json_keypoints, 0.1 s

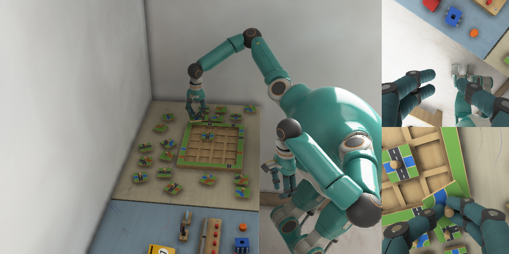R 365 -537 81, 0 0 -100, 75 -67 0, 2, tips 0 -9 145, 12 9 147, -12 12 146. L 376 227 240, 1 1 -100, 0 -100 -1, 27, tips 0 23 145, 12 -21 146, -12 -21 146. Base. Camera 1010 1091 1199, -29 -77 -56, -93 37 -2
{"right": {"points": [364.2, -537.8, 200.7, 356.2, -529.9, 80.7, 372.9, -544.8, 80.7], "thumb": [0.0, -9.0, 145.5], "index": [11.5, 9.0, 146.6], "middle": [-11.5, 12.0, 146.4]}, "left": {"points": [374.9, 226.2, 359.6, 375.8, 203.8, 239.4, 375.7, 250.9, 239.9], "thumb": [0.0, 23.0, 145.3], "index": [11.5, -21.2, 146.1], "middle": [-11.5, -21.2, 146.1]}, "base": [0.0, 0.0, 0.000]}

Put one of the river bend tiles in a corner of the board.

{"right": {"points": [367.3, -519.4, 195.7, 360.9, -509.9, 75.8, 372.3, -526.3, 75.6], "thumb": [0.0, -6.3, 144.4], "index": [11.5, 6.5, 145.5], "middle": [-11.5, 10.6, 145.9]}, "left": {"points": [375.0, 226.2, 359.6, 375.9, 203.6, 239.4, 375.8, 251.0, 239.8], "thumb": [0.0, 23.3, 145.5], "index": [11.5, -21.7, 146.0], "middle": [-11.5, -21.7, 146.0]}, "base": [0.0, -0.1, 0.000]}
